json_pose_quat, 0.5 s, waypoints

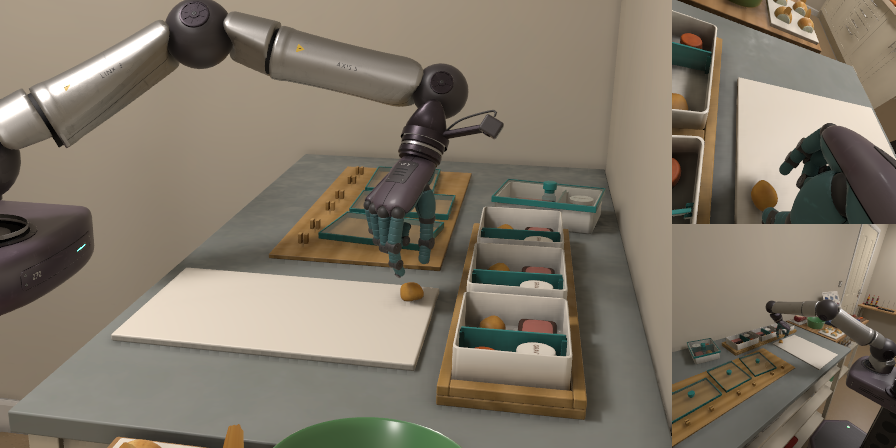R 639 99 915, 12 3 -99, -51 -86 -9, 23, tips 15 21 125, 15 73 126, 7 44 74, -10 40 66, -21 39 59. Base. Camera 793 -1044 1322, -21 93 -30, 98 22 0
{"arm": {"position": [0.639, 0.099, 0.915], "rotation": [0.029, -0.962, 0.266, -0.056], "gripper": 0.023, "thumb": [0.015, 0.021, 0.125], "index": [0.015, 0.073, 0.126], "middle": [0.007, 0.044, 0.074], "ring": [-0.010, 0.040, 0.066], "little": [-0.021, 0.039, 0.059]}, "base": [0.000, 0.000, 0.000]}

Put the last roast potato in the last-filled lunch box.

{"arm": {"position": [0.640, 0.098, 0.884], "rotation": [0.029, -0.959, 0.277, -0.054], "gripper": 0.015, "thumb": [0.016, 0.027, 0.125], "index": [0.015, 0.067, 0.126], "little": [-0.022, 0.039, 0.059]}}
